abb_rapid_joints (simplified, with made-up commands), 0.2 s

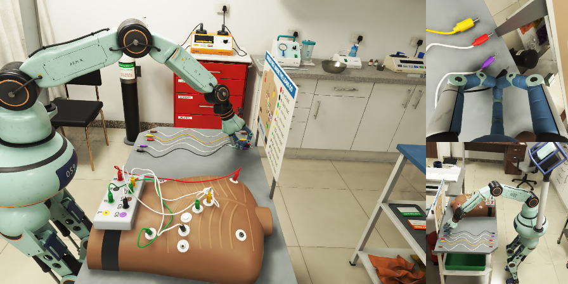R joints -16 57 69 -29 22 100, 718 174 34, 50 -1 -86, 42 -87 26, 1, tips 0 -9 132, 6 3 130, -7 6 133. Torso joints 303. Base. Camera 538 -828 631, 5 86 -50, 100 -2 6
MoveAbsJ [-16.2,56.6,69.2,-28.6,21.9,100.2], v10, fine, tool0;
g_MoveTo 0.9;
Set_thumb [0.0,-9.4,132.1];
Set_index [6.0,3.1,129.9];
Set_middle [-7.2,5.6,132.5];
Set_torso [302.9];
Set_base [0.0,0.0,0.0];

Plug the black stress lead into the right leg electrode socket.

MoveAbsJ [-16.2,56.4,69.3,-28.4,22.0,100.1], v20, fine, tool0;
g_MoveTo 0.0;
Set_thumb [0.0,-3.4,129.0];
Set_index [2.1,1.1,127.5];
Set_middle [-0.4,0.5,127.2];
Set_base [-0.1,0.2,0.0];
